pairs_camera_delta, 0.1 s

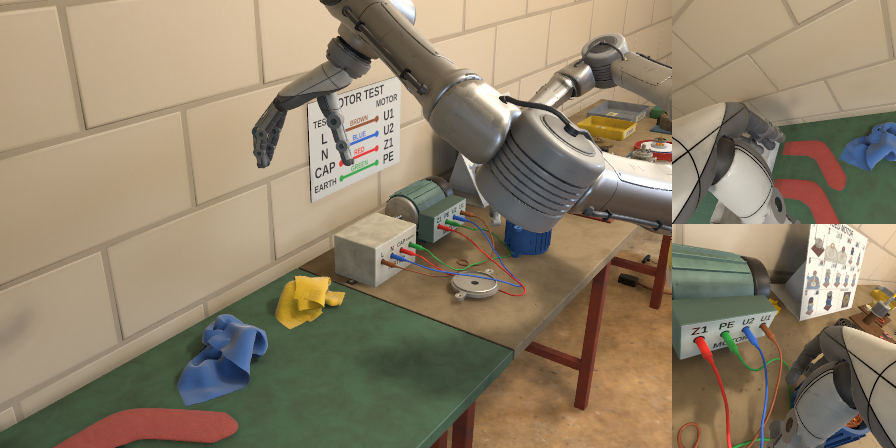R 406 -10 1767, -10 90 42, 15 -41 90, 27, tips 15 21 122, 17 81 124, 7 47 80, -11 43 71. L -43 -102 1013, 2 91 41, 100 1 -7, 104, tips 9 10 133, 25 -112 135, 6 -113 135, -11 -113 131. Camera 833, -2 -91 -41

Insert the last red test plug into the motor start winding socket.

R: position x=+33 y=-1 z=-13 rotation rx=-0.3 ry=-11.4 rz=-5.2 grip=+1 thumb thumb_x=+0 thumb_y=-1 thumb_z=+0 index index_x=+0 index_y=+1 index_z=+0 middle middle_x=+0 middle_y=+0 middle_z=+0 ring ring_x=+0 ring_y=+0 ring_z=-1 | L: position x=+0 y=+0 z=+0
